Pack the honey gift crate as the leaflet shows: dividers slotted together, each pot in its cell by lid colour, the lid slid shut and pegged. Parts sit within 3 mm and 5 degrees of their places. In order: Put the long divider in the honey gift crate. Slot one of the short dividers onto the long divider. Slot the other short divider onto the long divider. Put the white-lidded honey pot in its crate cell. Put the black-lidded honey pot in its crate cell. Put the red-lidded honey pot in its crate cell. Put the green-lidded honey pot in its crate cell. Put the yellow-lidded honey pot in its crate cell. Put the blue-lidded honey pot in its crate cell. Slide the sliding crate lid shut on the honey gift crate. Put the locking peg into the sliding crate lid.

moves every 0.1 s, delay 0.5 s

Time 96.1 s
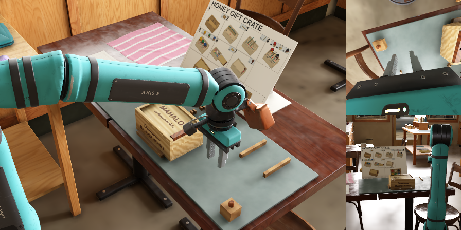C539 R533704447500600501440499580033

hold
hold
R499499499
hold
hold
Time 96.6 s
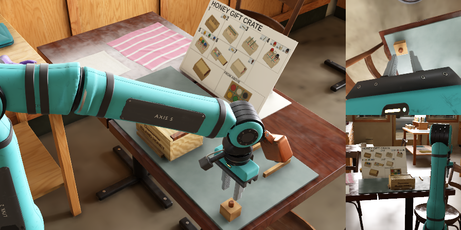C539 R541714429500600500440499580033

R499500500
R499509500
R499518500
R499522500
R498519499
R499512499
hold
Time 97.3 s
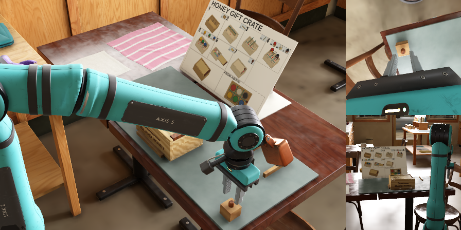C539 R542715429500600500440500580033

R499502500
R499499500500500500467
hold
hold
hold
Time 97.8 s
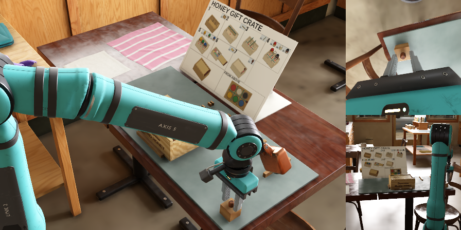C539 R542722429500600500440500580033

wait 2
R499486500
R499471500
R499452500
R497441502
R491441514
R484447529
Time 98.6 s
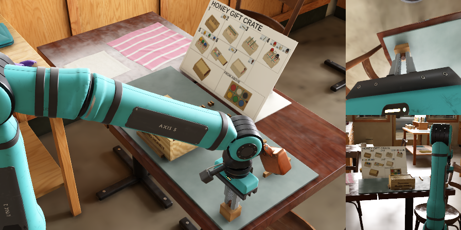C539 R542722429500600500440500580014

R477459544
R473470553
R470479558
R469485560
R468489562
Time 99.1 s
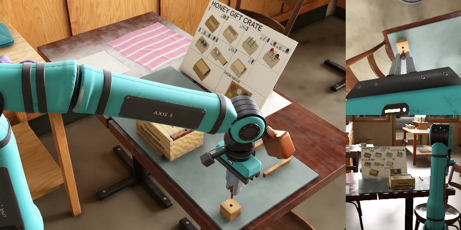C539 R541704430500600500440500580014

R468492562
R468495563
R468499563
R468504563
R469509560
